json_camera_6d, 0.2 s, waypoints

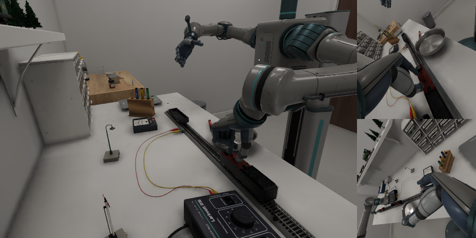R 48 -286 902, 35 52 -78, -81 58 3, 93, tips 15 -10 122, 21 103 119, 4 105 123, -13 105 119, -28 101 98. L 142 87 533, 5 92 39, 34 35 -87, 8, tips 15 -28 122, 15 -67 123, 7 -36 87, -8 -31 78, -18 -32 70. Camera 364, -5 -92 -38
{"right": {"position": [0.048, -0.286, 0.902], "rotation": [-0.470, -0.625, -0.623, -0.812, 0.583, 0.028], "gripper": 0.093, "thumb": [0.015, -0.010, 0.122], "index": [0.021, 0.103, 0.119], "middle": [0.004, 0.105, 0.123], "ring": [-0.013, 0.105, 0.119], "little": [-0.028, 0.101, 0.098]}, "left": {"position": [0.142, 0.087, 0.533], "rotation": [0.938, -0.177, 0.298, 0.343, 0.350, -0.871], "gripper": 0.008, "thumb": [0.015, -0.028, 0.122], "index": [0.015, -0.067, 0.123], "middle": [0.007, -0.036, 0.087], "ring": [-0.008, -0.031, 0.078], "little": [-0.018, -0.032, 0.070]}}

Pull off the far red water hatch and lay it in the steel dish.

{"right": {"position": [0.048, -0.286, 0.902], "rotation": [-0.470, -0.624, -0.624, -0.812, 0.583, 0.028], "gripper": 0.093, "thumb": [0.015, -0.010, 0.122], "index": [0.021, 0.103, 0.119], "middle": [0.004, 0.105, 0.123], "ring": [-0.013, 0.105, 0.119], "little": [-0.028, 0.101, 0.098]}, "left": {"position": [0.141, 0.090, 0.534], "rotation": [0.938, -0.178, 0.298, 0.343, 0.350, -0.871], "gripper": 0.008, "thumb": [0.015, -0.028, 0.122], "index": [0.015, -0.068, 0.123], "middle": [0.007, -0.036, 0.086], "ring": [-0.008, -0.031, 0.077], "little": [-0.018, -0.033, 0.070]}}
